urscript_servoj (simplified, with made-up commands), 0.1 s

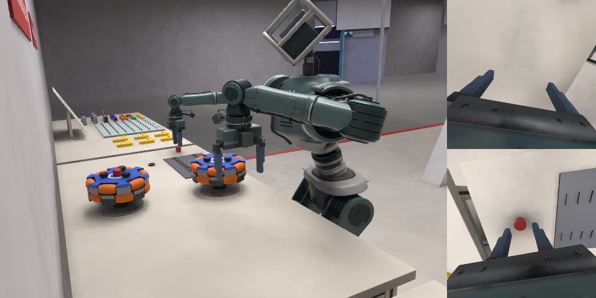R joints 78 69 -78 61 86 -88 -30, 469 -578 47, 0 0 -100, -36 93 0, 44. L joints 115 77 -100 119 -77 100 -32, 361 339 173, 0 -1 -100, -96 -27 0, 110. Torso joints 359. Base. Camera 566 1235 480, -17 -95 -26, -98 19 -4
right: servoj([1.3571, 1.2103, -1.3660, 1.0620, 1.5041, -1.5356, -0.5206])
right: rq_move(153)
left: servoj([2.0101, 1.3426, -1.7403, 2.0805, -1.3522, 1.7452, -0.5509])
left: rq_move(0)
set_torso([0.359])
set_base([0.000, 0.000, 0.0000])

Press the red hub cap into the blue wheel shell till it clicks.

right: servoj([1.3261, 1.2057, -1.3676, 1.0453, 1.5100, -1.5029, -0.5325])
set_base([0.000, 0.000, -0.0002])
